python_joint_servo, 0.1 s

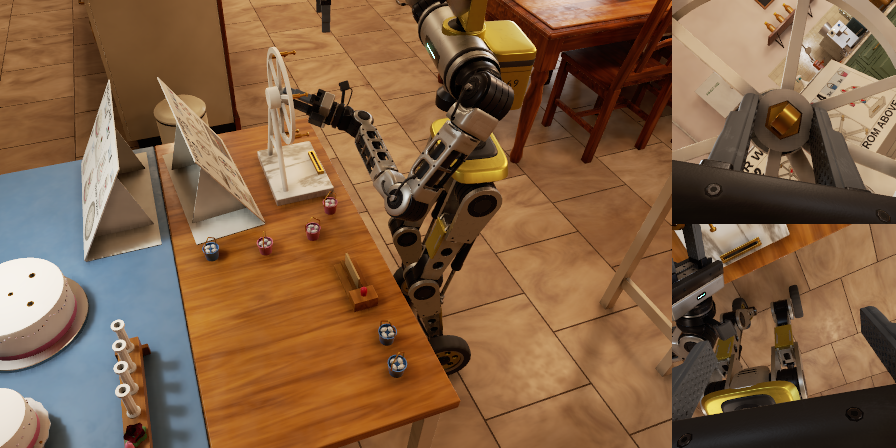R joints 142 46 -110 107 -51 98 -122, 356 -190 433, 0 0 -100, 0 -100 0, 110. L joints 33 13 -74 106 112 57 -157, 466 -79 274, 90 -33 29, 10 -49 -86, 38. Torso joints 466. Base. Camera 527 1218 1069, -11 -70 -70, -99 14 1
right.servo_j([2.471, 0.799, -1.914, 1.873, -0.898, 1.713, -2.128])
right.gripper.move(0.110)
left.servo_j([0.576, 0.221, -1.300, 1.842, 1.962, 0.998, -2.735])
left.gripper.move(0.038)
torso.move(0.466)
base.move(0.000, 0.000, 0.000)

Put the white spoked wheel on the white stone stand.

left.servo_j([0.577, 0.220, -1.298, 1.839, 1.963, 0.996, -2.734])
left.gripper.move(0.062)
